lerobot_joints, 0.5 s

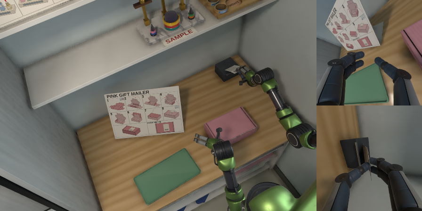R joints 3 33 81 2 -83 -4, 833 -242 135, 94 3 -34, 34 1 94, 0, tips 0 -5 144, 12 7 146, -12 7 146. L joints -8 2 138 9 -107 58, 545 195 169, 80 30 -51, -18 -70 -69, 24, tips 0 21 145, 12 -20 146, -12 -20 147. Torso joints 508. Base. Camera 14 487 1411, 55 -13 -83, -42 -90 -14
{"right_j1.pos": 2.7, "right_j2.pos": 33.1, "right_j3.pos": 80.5, "right_j4.pos": 2.2, "right_j5.pos": -83.5, "right_j6.pos": -4.0, "right_grip.pos": 0, "right_thumb_x.pos": 0.0, "right_thumb_y.pos": -5.5, "right_thumb_z.pos": 143.9, "right_index_x.pos": 11.5, "right_index_y.pos": 6.9, "right_index_z.pos": 146.1, "right_middle_x.pos": -11.5, "right_middle_y.pos": 7.2, "right_middle_z.pos": 145.8, "left_j1.pos": -8.3, "left_j2.pos": 1.6, "left_j3.pos": 138.2, "left_j4.pos": 8.7, "left_j5.pos": -107.4, "left_j6.pos": 57.9, "left_grip.pos": 19, "left_thumb_x.pos": 0.0, "left_thumb_y.pos": 21.1, "left_thumb_z.pos": 145.4, "left_index_x.pos": 11.5, "left_index_y.pos": -19.6, "left_index_z.pos": 146.0, "left_middle_x.pos": -11.5, "left_middle_y.pos": -19.7, "left_middle_z.pos": 147.0, "t1.pos": 508.4, "forward.pos": 0.0, "left.pos": 0.0, "turn_left.pos": 0.0}

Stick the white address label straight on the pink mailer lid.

{"right_j1.pos": 1.2, "right_j2.pos": 27.1, "right_j3.pos": 98.5, "right_j4.pos": 0.4, "right_j5.pos": -95.6, "right_j6.pos": -1.2, "right_grip.pos": 0, "right_thumb_x.pos": 0.0, "right_thumb_y.pos": 4.0, "right_thumb_z.pos": 138.8, "right_index_x.pos": 11.5, "right_index_y.pos": -1.7, "right_index_z.pos": 142.1, "right_middle_x.pos": -11.5, "right_middle_y.pos": -0.6, "right_middle_z.pos": 142.2, "left_j1.pos": -8.3, "left_j2.pos": 1.6, "left_j3.pos": 138.1, "left_j4.pos": 8.8, "left_j5.pos": -107.3, "left_j6.pos": 57.9, "left_grip.pos": 19, "left_thumb_x.pos": 0.0, "left_thumb_y.pos": 21.2, "left_thumb_z.pos": 145.8, "left_index_x.pos": 11.5, "left_index_y.pos": -19.5, "left_index_z.pos": 146.1, "left_middle_x.pos": -11.5, "left_middle_y.pos": -19.6, "left_middle_z.pos": 147.0, "t1.pos": 508.4, "forward.pos": 0.0, "left.pos": 0.0, "turn_left.pos": 0.0}
